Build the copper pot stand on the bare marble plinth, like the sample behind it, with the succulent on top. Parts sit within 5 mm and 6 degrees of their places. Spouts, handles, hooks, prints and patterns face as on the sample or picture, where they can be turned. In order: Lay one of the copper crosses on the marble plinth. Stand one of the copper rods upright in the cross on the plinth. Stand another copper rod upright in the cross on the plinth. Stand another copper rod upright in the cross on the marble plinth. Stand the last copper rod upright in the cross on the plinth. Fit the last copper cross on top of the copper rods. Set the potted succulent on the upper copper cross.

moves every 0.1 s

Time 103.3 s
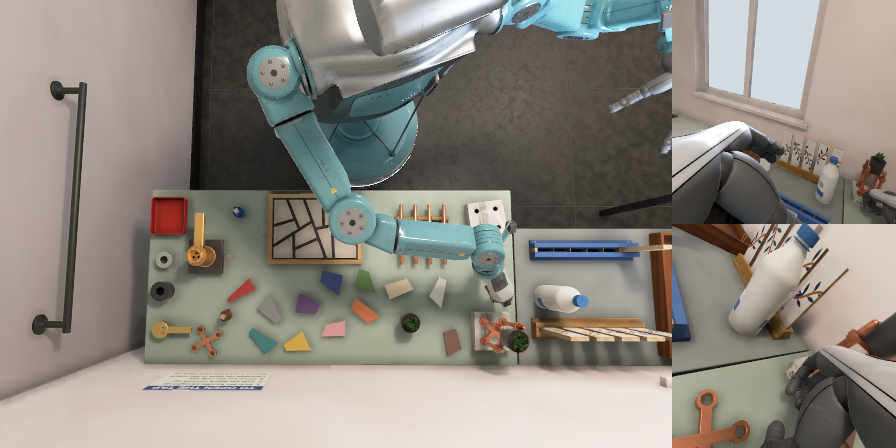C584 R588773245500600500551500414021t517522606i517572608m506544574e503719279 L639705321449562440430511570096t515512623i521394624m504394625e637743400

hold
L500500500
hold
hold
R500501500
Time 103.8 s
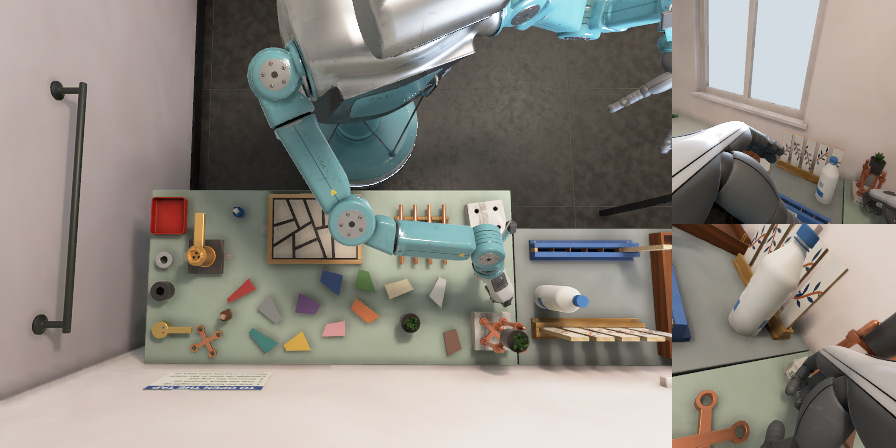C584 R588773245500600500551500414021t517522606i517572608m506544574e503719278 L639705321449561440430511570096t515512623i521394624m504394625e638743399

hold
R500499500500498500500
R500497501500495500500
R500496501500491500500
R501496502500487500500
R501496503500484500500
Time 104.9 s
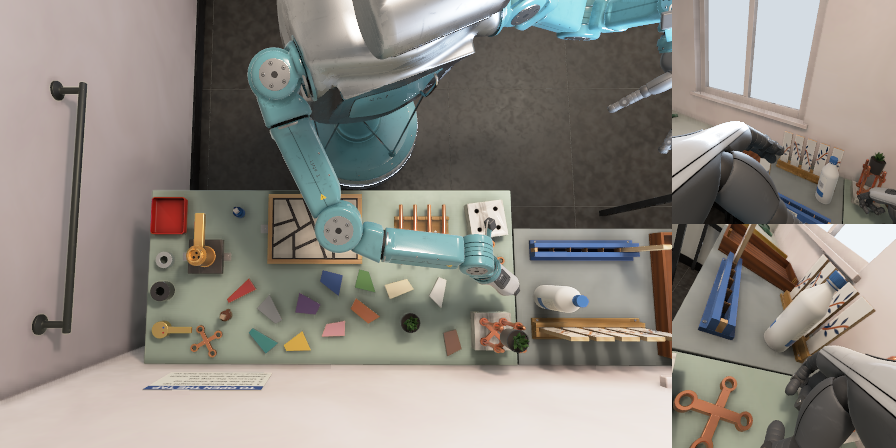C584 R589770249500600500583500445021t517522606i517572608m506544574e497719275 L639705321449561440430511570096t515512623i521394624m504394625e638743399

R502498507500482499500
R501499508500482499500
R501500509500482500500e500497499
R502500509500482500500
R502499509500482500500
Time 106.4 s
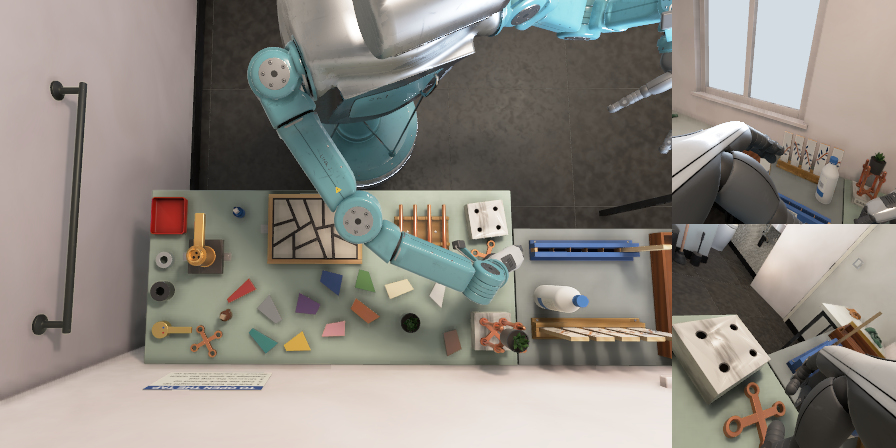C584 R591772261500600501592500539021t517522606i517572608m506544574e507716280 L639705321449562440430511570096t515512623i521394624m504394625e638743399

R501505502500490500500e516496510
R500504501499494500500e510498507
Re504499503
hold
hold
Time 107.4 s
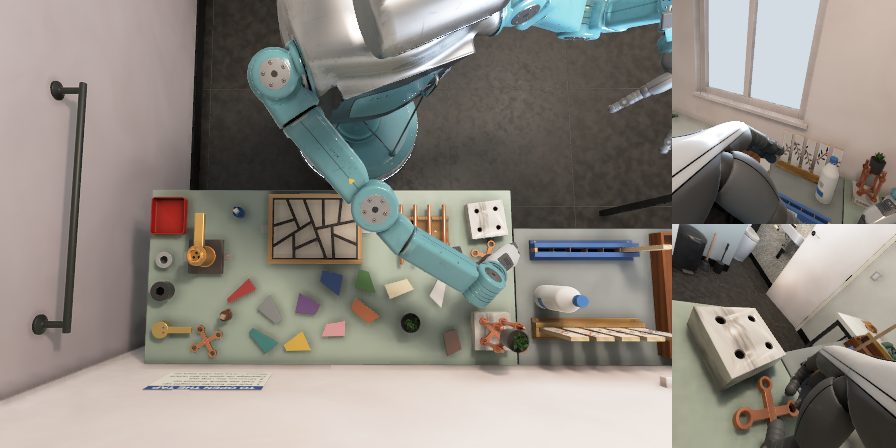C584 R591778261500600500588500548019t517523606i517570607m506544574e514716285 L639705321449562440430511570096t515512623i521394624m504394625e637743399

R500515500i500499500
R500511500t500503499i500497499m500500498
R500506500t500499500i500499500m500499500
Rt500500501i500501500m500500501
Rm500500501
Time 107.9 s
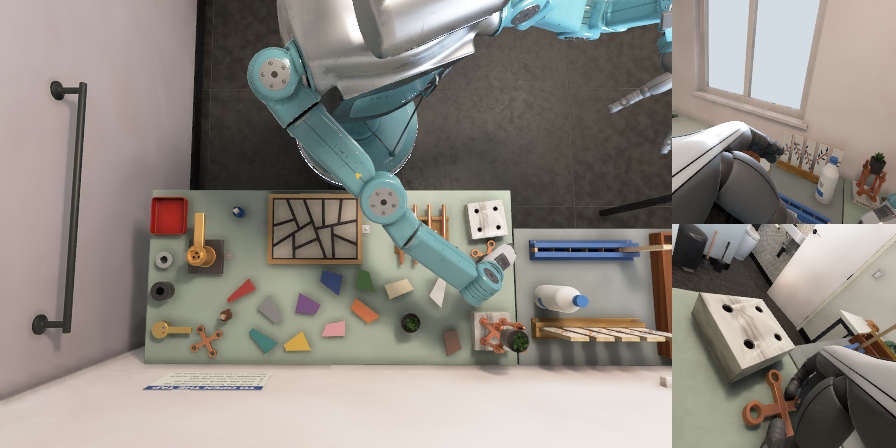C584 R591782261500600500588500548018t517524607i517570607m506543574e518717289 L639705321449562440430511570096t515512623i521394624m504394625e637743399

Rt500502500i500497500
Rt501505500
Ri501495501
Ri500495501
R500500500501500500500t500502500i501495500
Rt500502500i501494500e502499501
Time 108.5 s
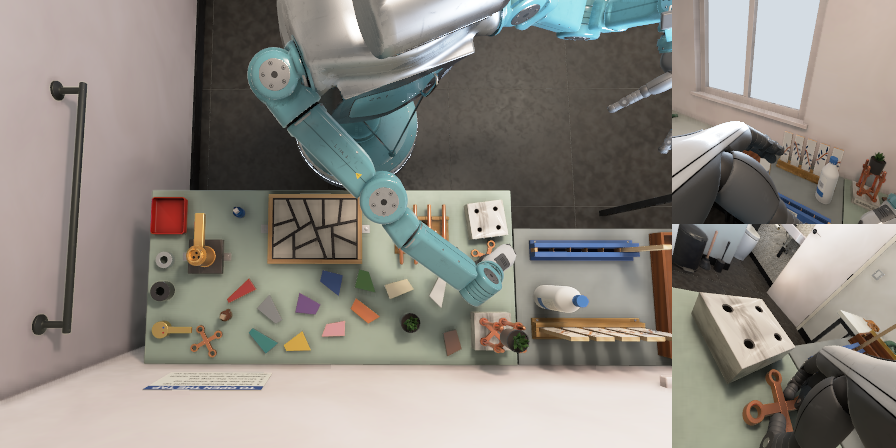C584 R591782261500600500588500548009t518529607i518563608m506543574e519717290 L639705321449562440430511570096t515512623i521394624m504394625e637743399

Rt499499499i500499499
Rt500500498i500498498m500500499
Rt500503498i500497498m500500497
Rt501505498i501495498
Rm500500497
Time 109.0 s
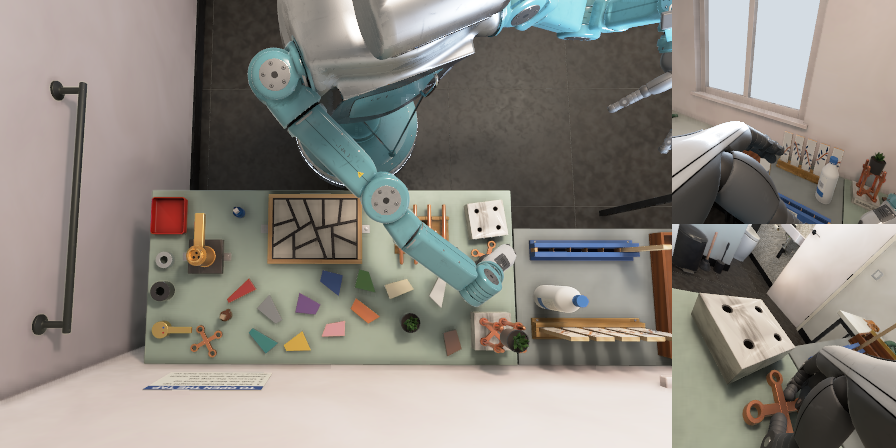C584 R591782261500600501588500548008t518530606i518562608m506543572e519717289 L639705321449561440430511570096t515512623i521394624m504394625e638743399

Rt500505498i501493497m500500497
Rm500500497
Rm500500497
Rt500504498m500500497
hold
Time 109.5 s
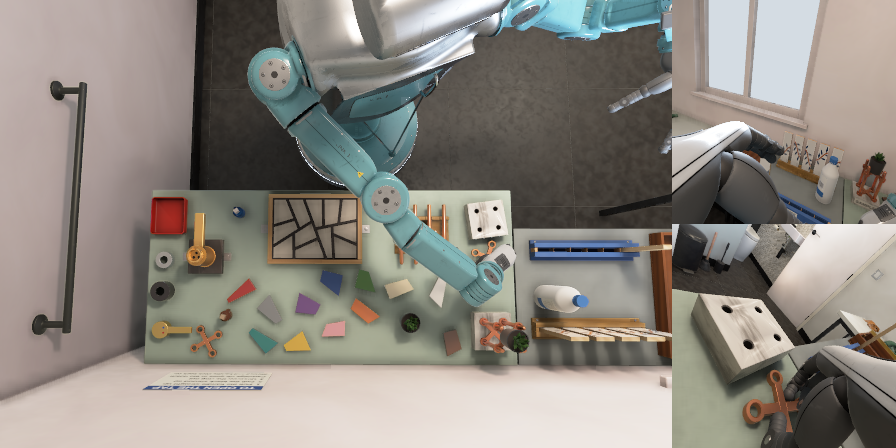C584 R591782261500600501588500548008t518530607i518562608m506544567e519717289 L639705321449562440430511570096t515512623i521394624m504394625e638743399

R500495500m500500497
R500486499
R500476499500501500500
R500469502500503500500m500501498
R499469509500506500500
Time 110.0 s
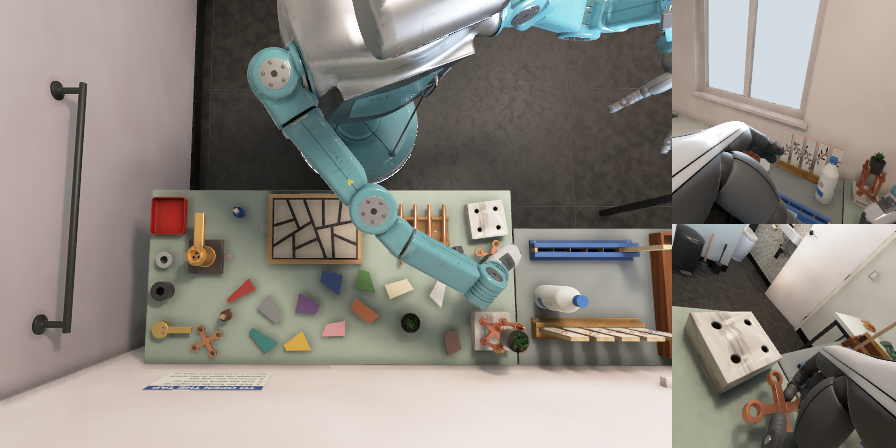C584 R591773261500600500589500546008t518530607i518562608m506544564e511714282 L639705321449561440430511570096t515512623i521394624m504394625e638743399

R498475519500509500500e467494478
R497480528500511500500
R497485537500514500500
R496491544501515500500
R497500539501514499500
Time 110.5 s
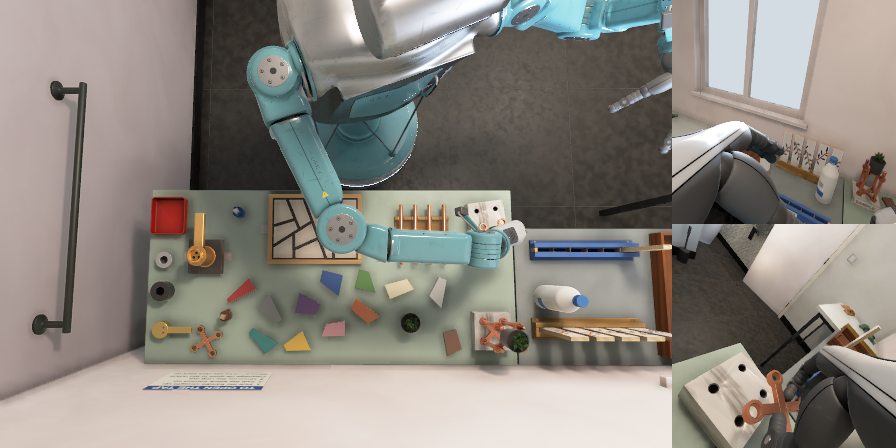C584 R590764277499600499597501526009t518530607i518562608m506545563e496709273 L639705321449561440430511571096t515512623i521394624m504394625e638743399

R498508527501511499500
R499514514501507500500e499501500
R499516505e501504501
R500511501
R500505501501500500500
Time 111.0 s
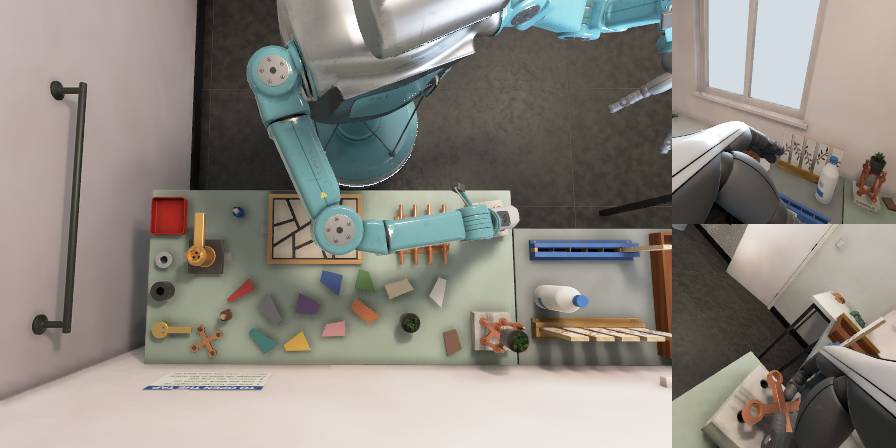C584 R589770284500600500599500515009t518530607i518562608m506545563e495710272 L639705321449562440430511570096t515512623i521394624m504394625e638743399

hold
hold
hold
R500504500500500501500
R500508500
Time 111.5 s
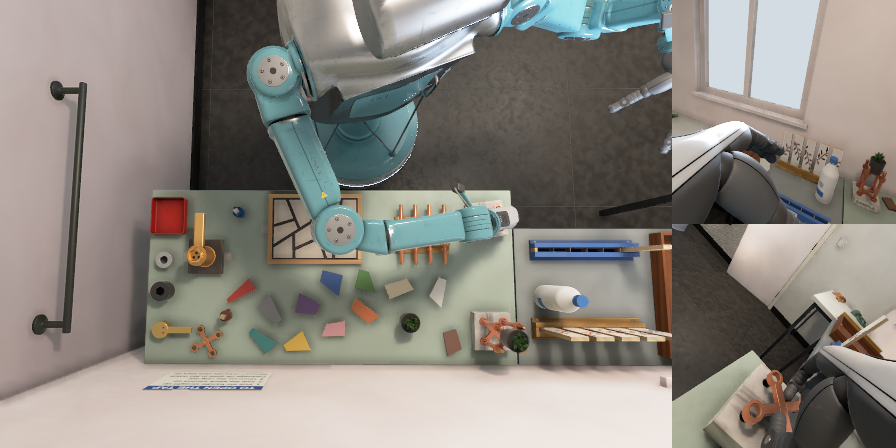C584 R589772284499600501599501515009t518530607i518562608m506545563e495711272 L639705321449562440430511570096t515512623i521394624m504394625e638743399

R501509501500500501500
R501507500
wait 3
R500500500t500502499i500497499
Rt500500499i500499500
Rt500499500i500501500
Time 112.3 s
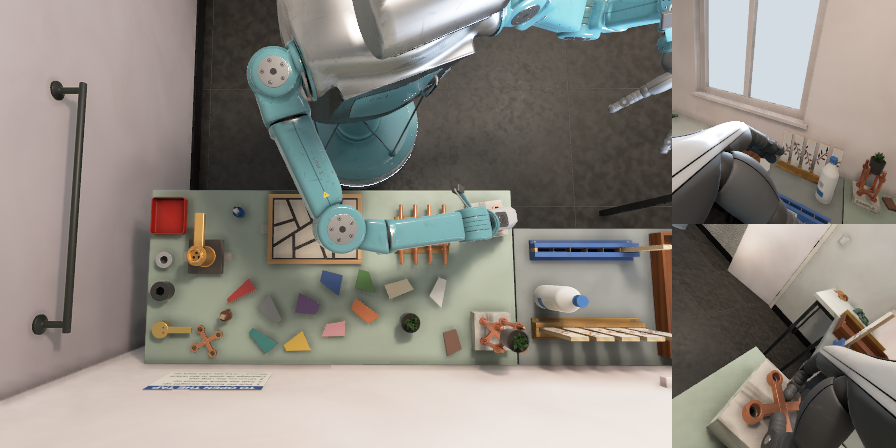C584 R590774284499600501599501515009t518530607i518562608m506545563e496712273 L639705321449562440430511570096t515512623i521394624m504394625e638743399

Rt500498500i500502500
Rt500497501i500503500
Rt500497500i500503500
Rt499497500i499504500m500499503
Ri499503499m500499507
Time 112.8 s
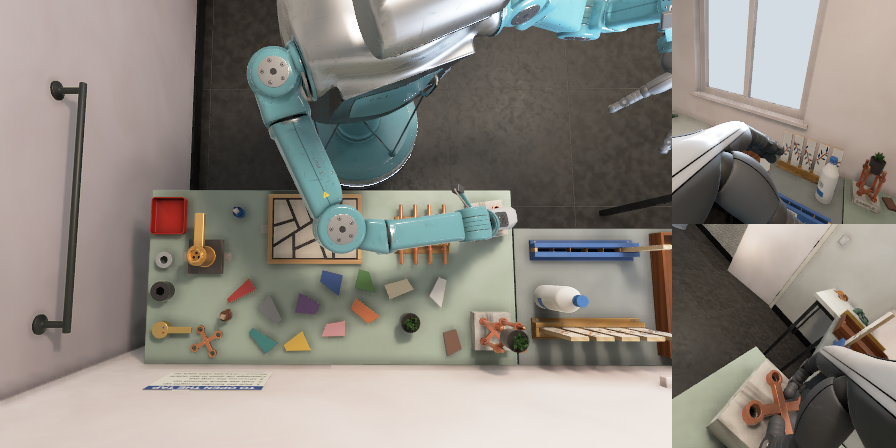C584 R589774284499600501599501515014t518526607i517566608m506544563e496712273 L639705321449561440430511570096t515512623i521394624m504394625e638743399

Rm500498507
Rm500500506
R500497500m500500505
R500490500
R500483500
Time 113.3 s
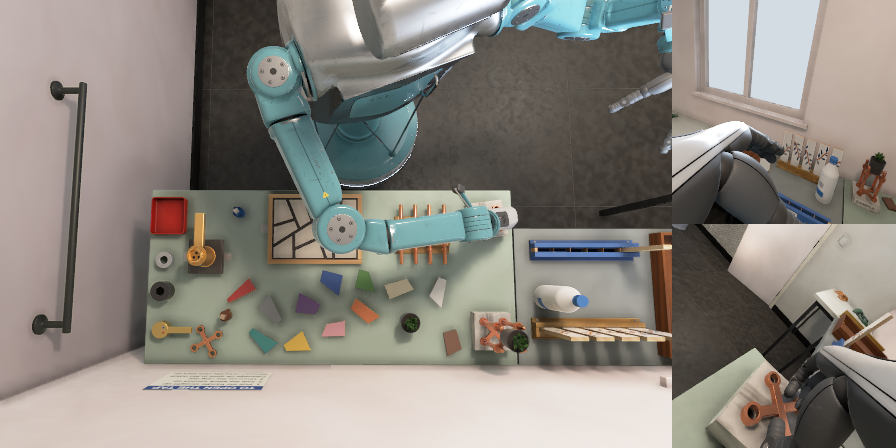C584 R589772284499600501599501515016t517525607i517568608m506543573e496711273 L639705321449561440430511570096t515512623i521394624m504394625e638743399

R500477500t500501499
R500475500
R500478501
R500485500e500488498
Re500493499
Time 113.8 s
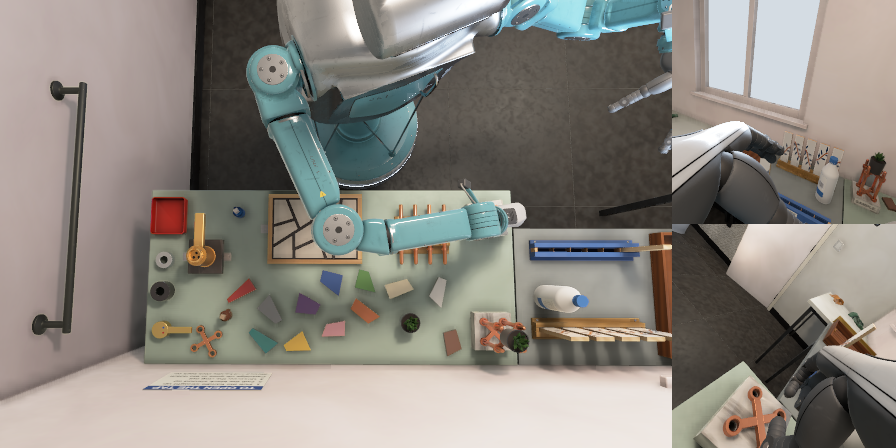C584 R589762284499600501599501515015t517526606i517568608m506543574e495705272 L639705321449561440430511570096t515512623i521394624m504394625e638743399

hold
hold
Rt500499501i500501502m500501501
Rt501494509i499509511m499501512
Rt501481517i500522517m498513534
Rt501472516i502528514m498544547
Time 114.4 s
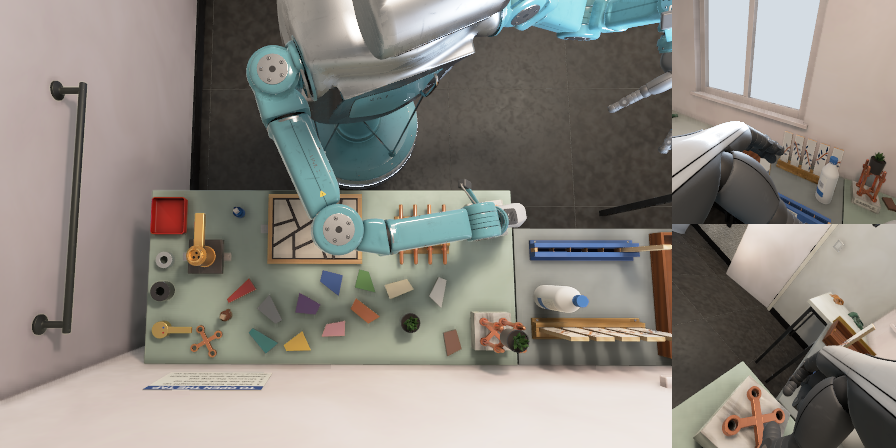C584 R589761284499600501599501515029t518518616i516580620m505544590e495705272 L639705321449561440430511570096t515512623i521394624m504394625e638743399

Rt499471507i504523505m499557536
Rt498480500i504511499m500541516
Rt497490499i503506498m500522501
Rm500511499
hold
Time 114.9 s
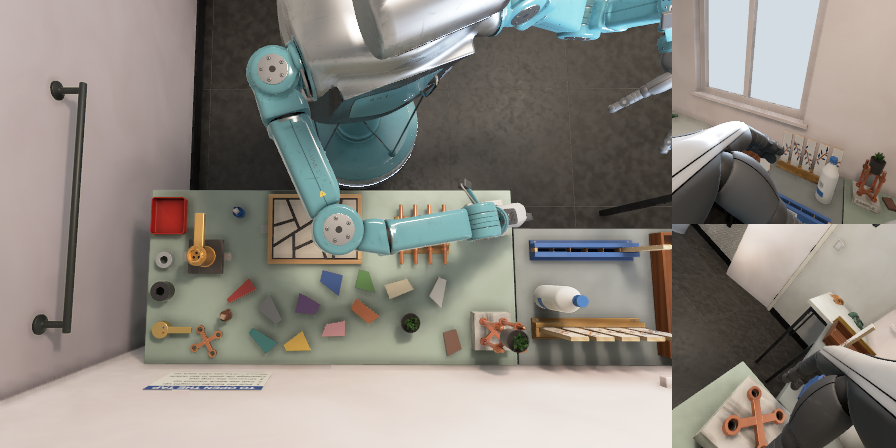C584 R589761284499600501599501515096t515488623i521601626m504602625e495705272 L639705321449561440430511570096t515512623i521394624m504394625e638743399

Rm500504500
R499499500t500507501i500497499m500492500
R497499499502500498500t500512501i500492500m500487500
R493499497504501496500t500515501i500490500m500488500
R488499496505501495500t500513500i500489499m500488500
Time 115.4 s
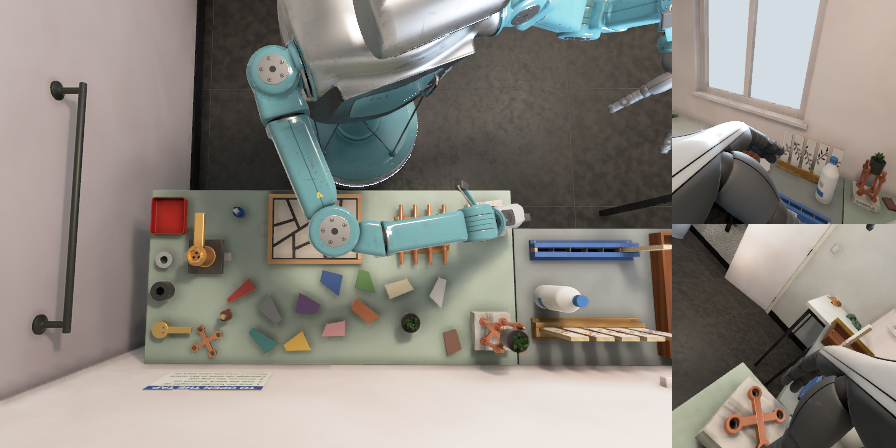C584 R588761284501600503599498514079t515500624i521594626m504594625e493706271 L639705321449561440430511570096t515512623i521394624m504394625e638743399

R481498495505500494500t500512500i500489500m500488500
R474498493506500494500t500513500i500488500m500488500
R469497491507501493500t500513500i500487500m500488500
R467497491507501493500t500511500i500488500m500488500
R466497490506500494500t500509500i500488500m500488500
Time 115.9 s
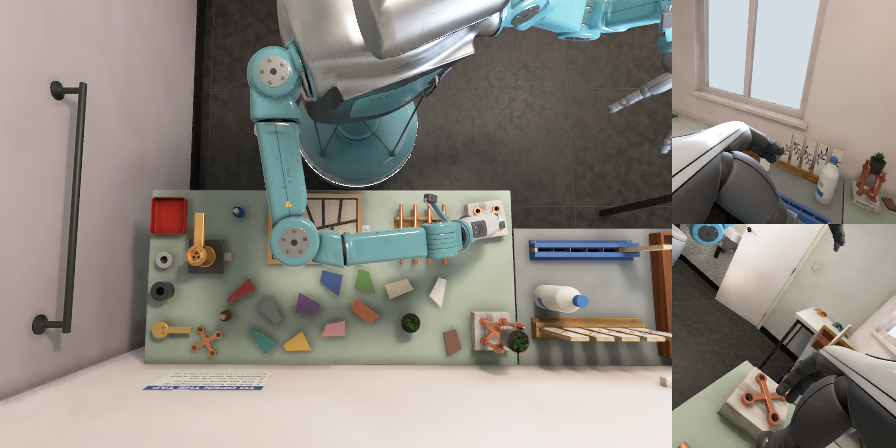C584 R575760281514598514598485512041t515519624i521575625m504575625e473711267 L639705321449561440430511571096t515512623i521394624m504394625e638743399

R466498491506500495500t500509500i500495500m500495500e459507501
R466498491506500495500t500502500i500495500m500495500e460506503
R466499491505500494500t500503500e461508506
R466500491505500494500m500499500
R466500492505500495500t501507499i500495499m500498500
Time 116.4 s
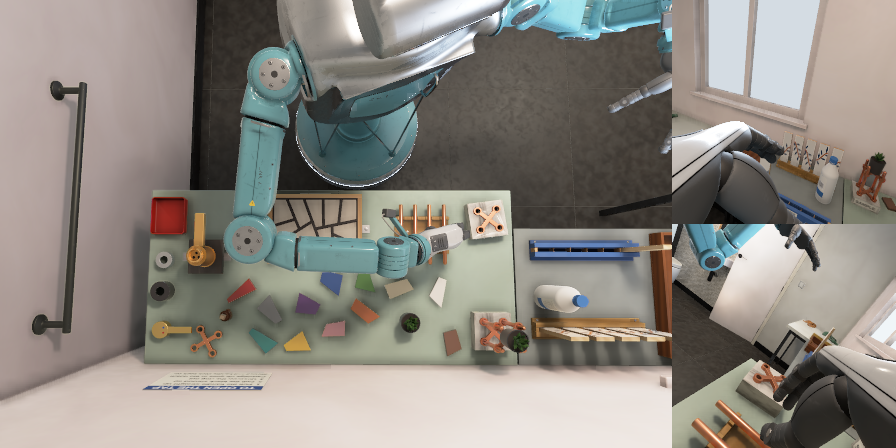C584 R557759276524594523596473510026t515526625i521566625m504567625e452716270 L639705321449561440430511571096t515512623i521394624m504394625e637743399

R466500492506500495500t500501500i500499500m500499500
R466501492506500495500i500501500
R465503493506501494500t500498500
R465504494507501493500
R468506494507500493500
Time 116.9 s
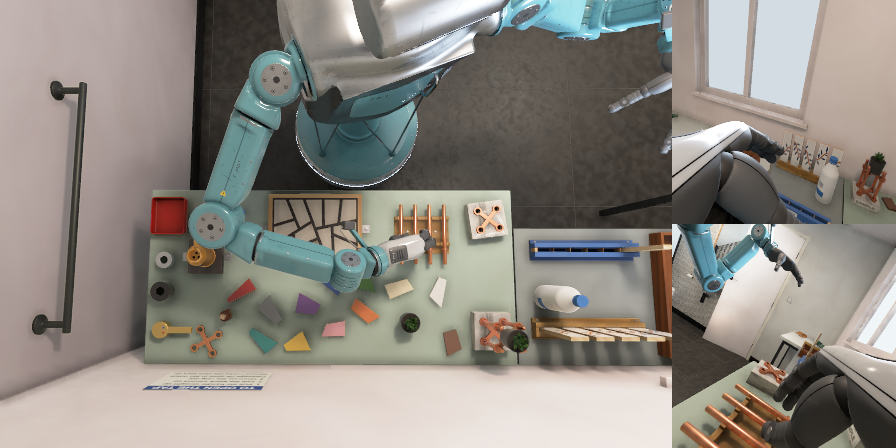C584 R539759273535588532592462505024t515527624i521566625m504566625e434722278 L639705321449561440430511571096t515512623i521394624m504394625e637743399

R472509496507500493500
R479511499507500493500e485509513
R486512501506500494500
R494512503504500496500
R499511504503500498500
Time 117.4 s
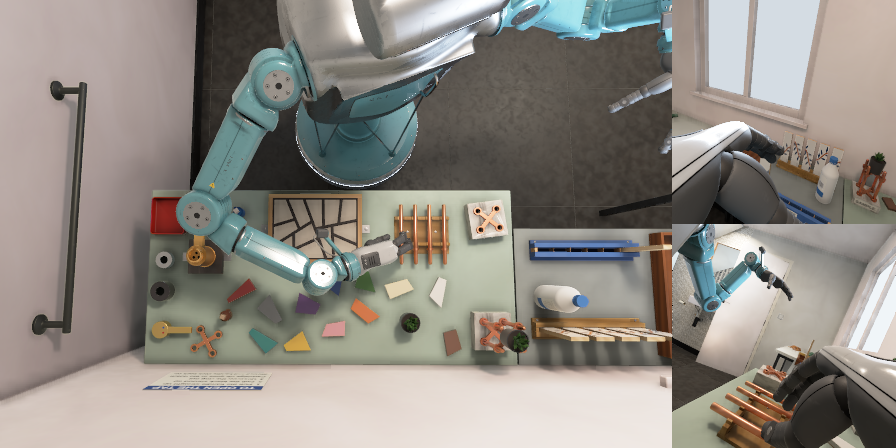C584 R529764273544579541587451500024t515527624i521566625m504566625e427727285 L639705321449561440430511570096t515512623i521394624m504394625e638743399

R502508503501500499500
hold
hold
hold
R503506504
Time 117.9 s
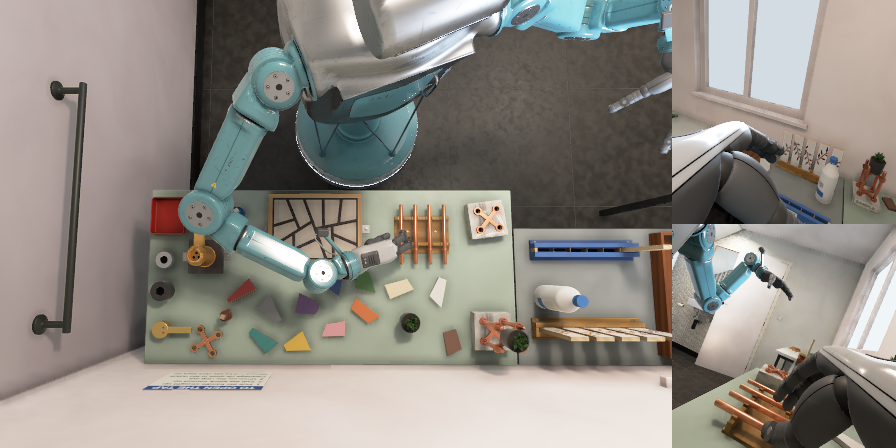C584 R530766274545579542587450500024t515527624i521566625m504566625e427729285 L639705321449561440430511570096t515512623i521394624m504394625e638743399

R507512507t500502500i500497500m500497500
R508516508i500499500m500499500
R508515507t500506499i500496499m500498499
R507513507t500501500i501500500m499500500
R506510506t500502500i500498500m500499500
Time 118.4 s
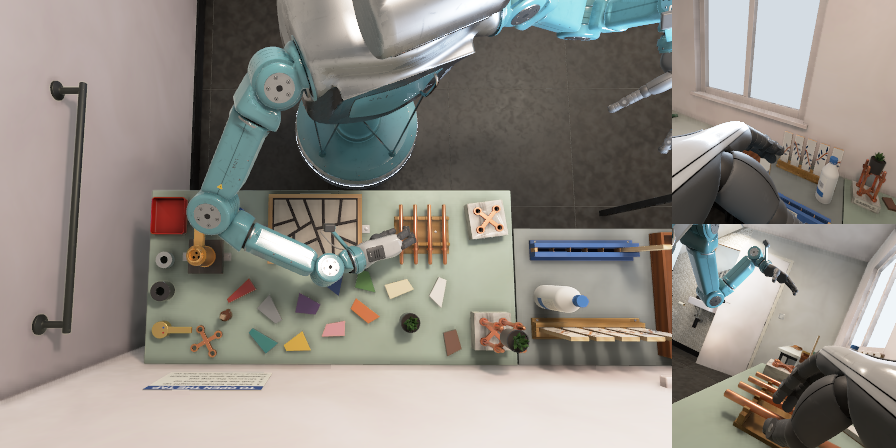C584 R534773278545579542587450500018t515531624i521563625m504564625e430733286 L639705321449562440430511570096t515512623i521394624m504394625e638743399

R503506503t500499501i500500501
R501502501t500501500i500499500
Rt500506499i500496499m500498500
Rt500501499i500498499m500500501
Rt500504499i500497499m500499500
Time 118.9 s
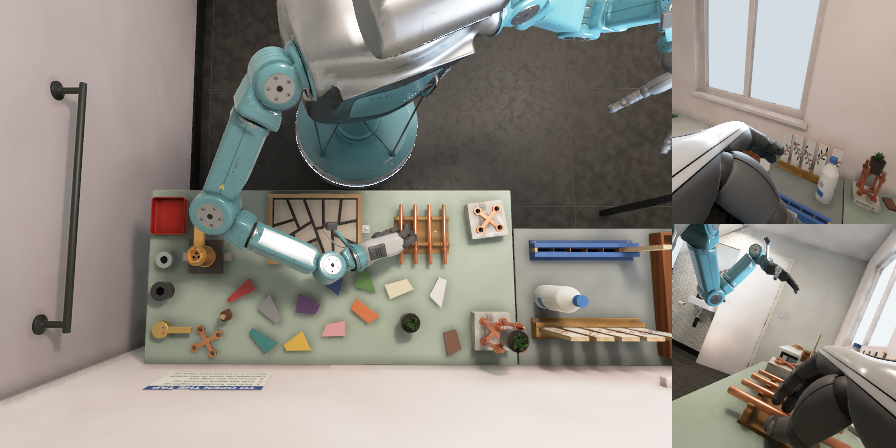C584 R535775278545579542587450500013t515534623i521560624m504563625e431734286 L639705321449562440430511570096t515512623i521394624m504394625e638743399

Rt500499501i500500501m500498500
Rt500501501i500498501m500495500
Rt500502501i500497501m500495500
Rt500504500i500495500m500495500
Rt500504500i500494500m500495500
Rt500505500i500499500m500500499
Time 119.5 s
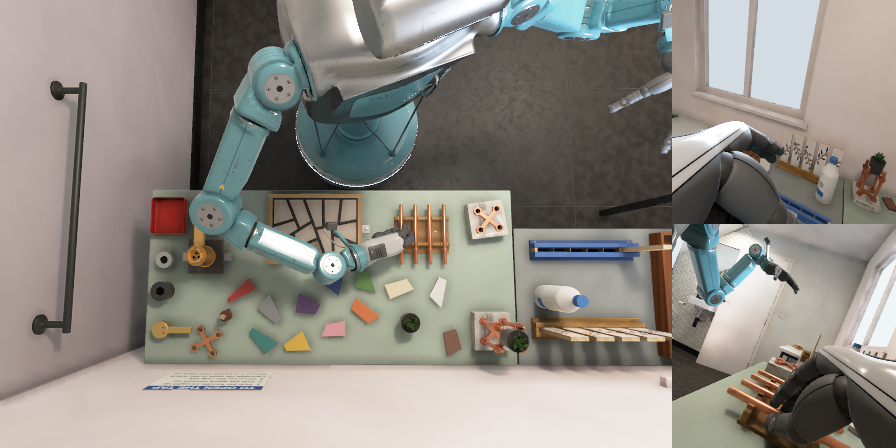C584 R535775278545579542587450500006t515536625i521557626m504557626e431734286 L639705321449561440430511570096t515512623i521394624m504394625e638743399

Rt500503499i500497499m500499499
Rt500507497i499495497m500497498
Rt501510496i499492497m500495498
hold
hold
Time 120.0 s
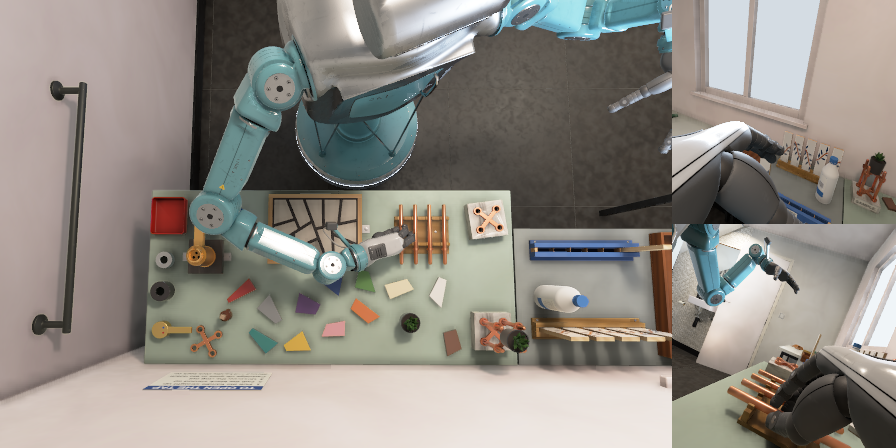C584 R535775278545579542587450500004t515537624i521556626m504557625e431734286 L639705321449561440430511570096t515512623i521394624m504394625e638743399

hold
hold
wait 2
R499490500
R500479500
R502472500495498498500e495485494
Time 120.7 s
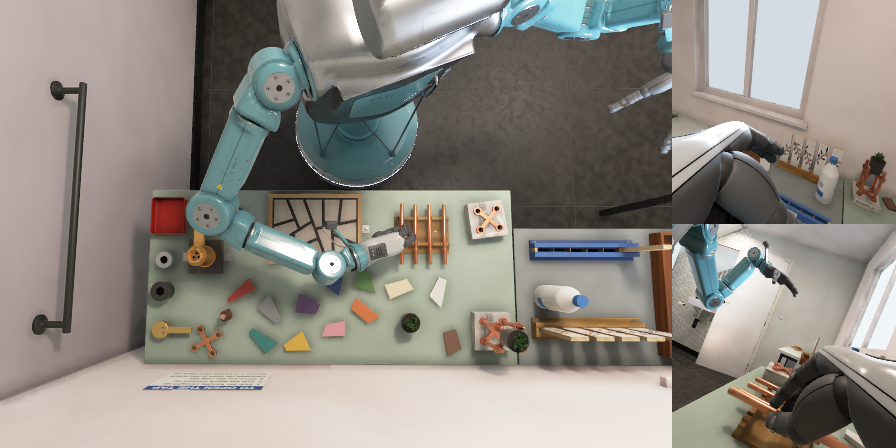C584 R535769278545579542587450501004t515537624i521556626m504557625e430732286 L639705321449561440430511570096t515512623i521394624m504394625e638743399

R505472501490497497500
R509475502486495495500
R512478502484494494500
R516479502483494494500
R520480503483494494500
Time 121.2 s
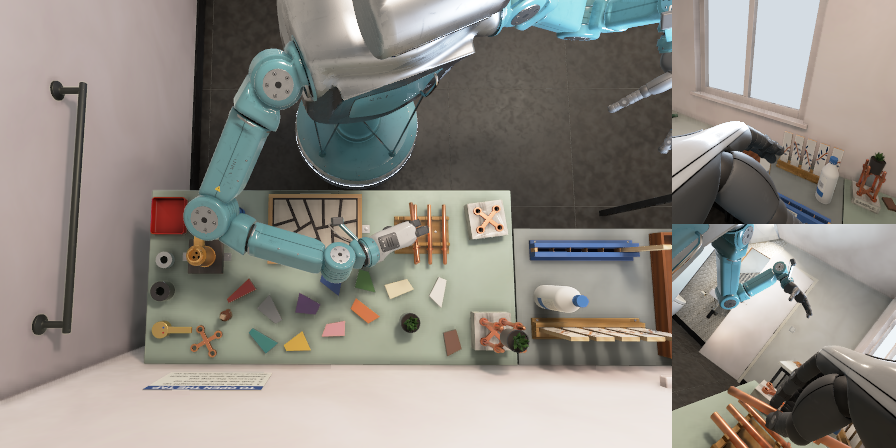C584 R541757279550584523581446523004t515537624i521556626m504557625e431727282 L639705321449561440430511570096t515512623i521394624m504394625e638743399

R523481503483494494500
R525482503483494494500
R527483503483494494500e520493487
R528483503483494494500
R530484503483494494500
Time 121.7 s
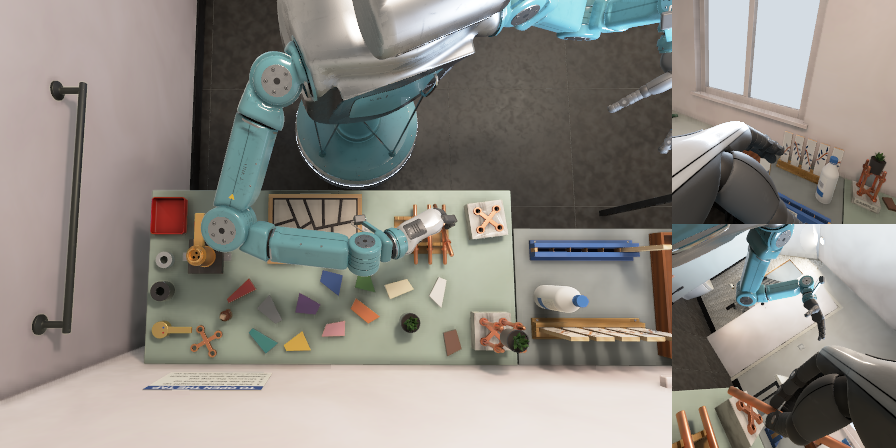C584 R555748279557582503571449549004t515537624i521556626m504557625e441724276 L639705321449562440430511570096t515512623i521394624m504394625e638743399

R531486503483494494500
R531488502483494494500
R531489502483494494500
R531490503483494494500e528493492
R531492503483494494500
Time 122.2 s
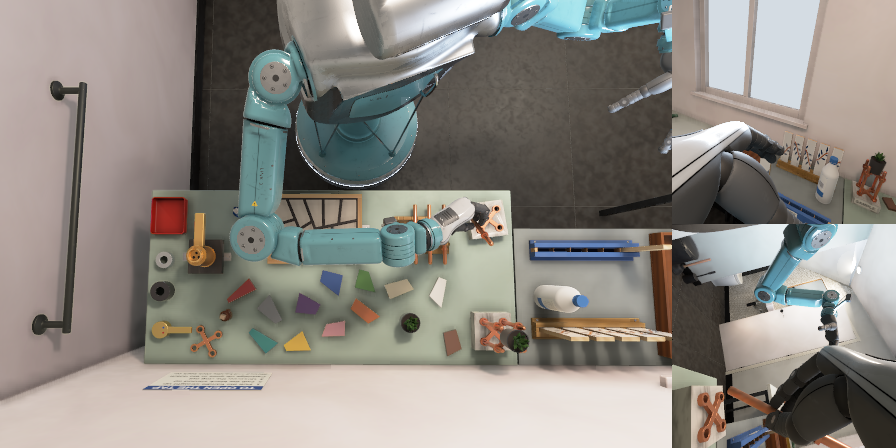C584 R572741280566574485559461571004t515537624i521556626m504557625e456722271 L639705321449562440430511570096t515512623i521394624m504394625e638743399

R529494502482494494500
R528497502482495494500
R526499502483495494500
R524501502483494494500t500509497
R521503501483494494500
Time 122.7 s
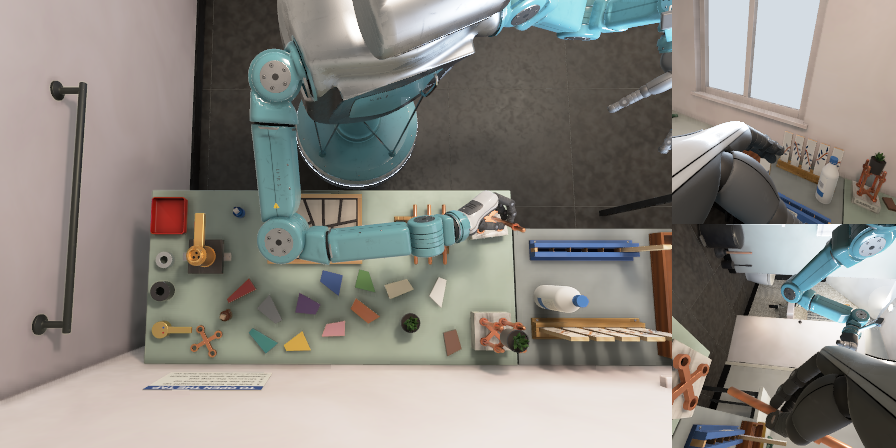C584 R587740280575559471547481586004t515537624i521556626m504557625e469722270 L639705321449562440430511570096t515512623i521394624m504394625e638743399

R519506502483494494500
R515510502484494495500
R511513501485495495500
R507515500490497496500e505506503
R504516500495499498500
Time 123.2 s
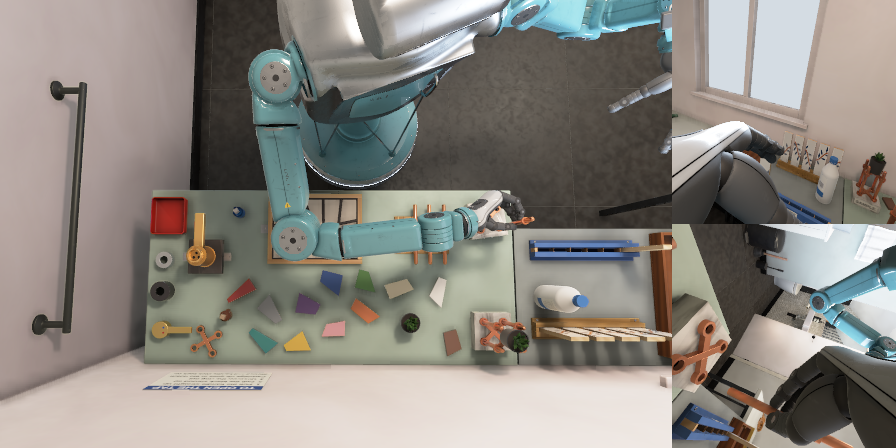C584 R594746280582545465539499592004t515537624i521556626m504557625e475725272 L639705321449562440430511570096t515512623i521394624m504394625e638743399

R502511500
hold
hold
hold
R500508501500499501500
R500517501
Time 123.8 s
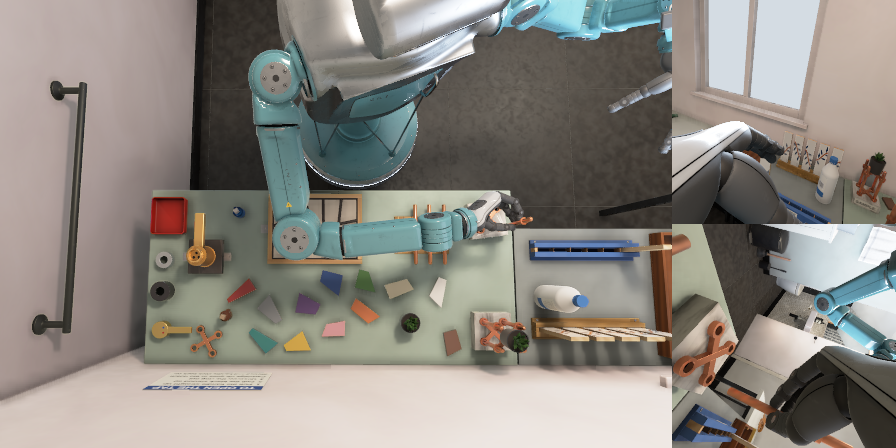C584 R594749280582545465539500592004t515537624i521556626m504557625e475727272 L639705321449561440430511570096t515512623i521394624m504394625e638743399

R500519501
R500516501
R500514501
R500512500
R499507500
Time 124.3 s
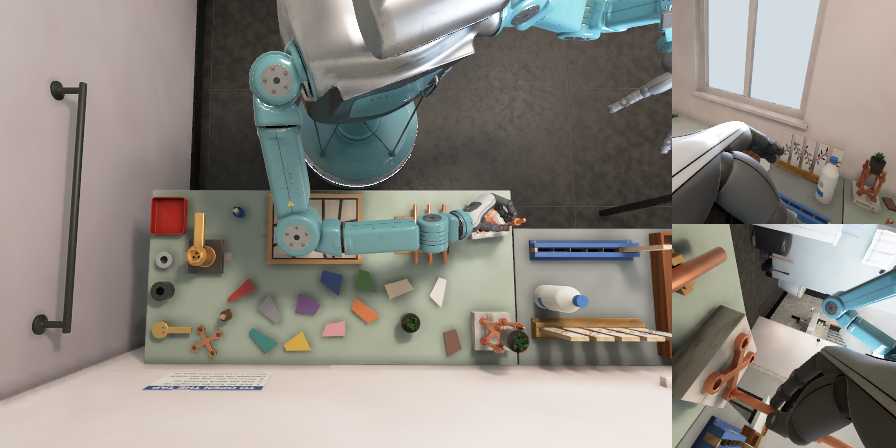C584 R594757281582545466538500592004t515537624i521556626m504557625e476732275 L639705321449561440430511570096t515512623i521394624m504394625e638743399

hold
R500500500
hold
hold
R500505500
